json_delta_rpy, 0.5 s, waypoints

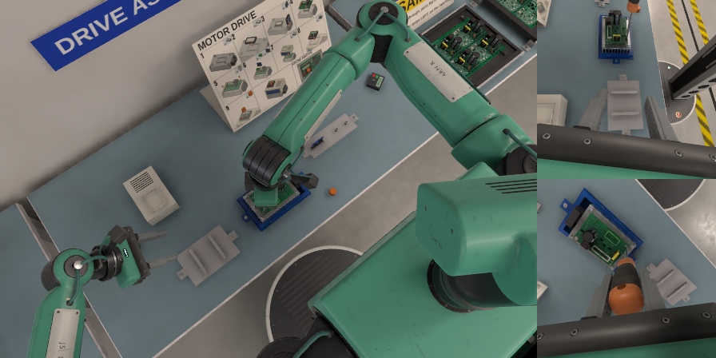R 388 62 210, 1 1 -100, -78 62 0, 32. L 426 312 223, -13 -72 -68, -98 18 -1, 48. Base. Camera 174 228 1064, 27 -22 -94, -62 -79 1

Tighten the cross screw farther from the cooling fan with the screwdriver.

{"right": {"position": {"x": 0.9, "y": 1.9, "z": -2.8}, "rotation": {"roll": -0.1, "pitch": 0.9, "yaw": -62.1}, "grip": 0.11}, "left": {"position": {"x": 0.3, "y": 0.2, "z": -0.1}}, "base": {"forward": 0.0, "left": 0.1, "turn_left": 0.0}}
